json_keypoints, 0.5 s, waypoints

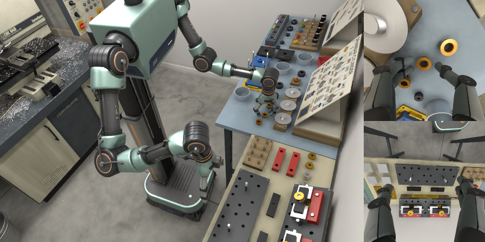R 438 -362 1098, 12 2 -99, 0 100 2, 126, tips 0 -75 146, 12 74 147, -12 74 147. L 525 198 871, -1 0 -100, -84 -54 1, 42, tips 0 30 145, 12 -29 147, -12 -29 147. Base. Camera 611 -734 1866, -36 57 -74, 91 39 -15
{"right": {"points": [423.7, -365.2, 1216.7, 437.8, -435.4, 1095.8, 437.4, -289.3, 1099.3], "thumb": [0.0, -74.9, 145.6], "index": [11.5, 73.6, 146.7], "middle": [-11.5, 73.6, 146.7]}, "left": {"points": [525.4, 198.5, 991.2, 498.5, 181.6, 871.4, 550.8, 214.8, 871.0], "thumb": [0.0, 30.3, 145.5], "index": [11.5, -28.7, 146.7], "middle": [-11.5, -28.9, 146.6]}, "base": [0.0, 0.0, 0.000]}

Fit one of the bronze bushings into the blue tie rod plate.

{"right": {"points": [423.4, -365.0, 1216.8, 437.6, -435.3, 1096.0, 437.2, -289.3, 1099.3]}, "left": {"points": [525.0, 198.7, 987.5, 505.6, 186.5, 867.6, 543.2, 210.4, 867.3], "thumb": [0.0, 20.3, 145.5], "index": [11.5, -18.2, 146.7], "middle": [-11.5, -18.9, 146.6]}, "base": [0.1, 0.0, 0.000]}
